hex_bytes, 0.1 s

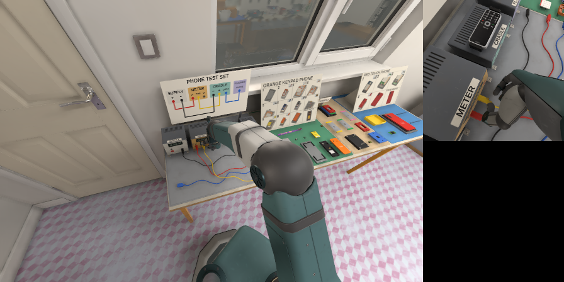R -35 646 463, -67 72 21, 74 66 12, 12, tips 17 28 106, 18 66 108, 6 43 74. Base. Head 46 52. Camera 696, 0 79 61, 100 0 0

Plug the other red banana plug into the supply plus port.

7C77E87B5800800800DFB800800800800800800800800800800800800800800
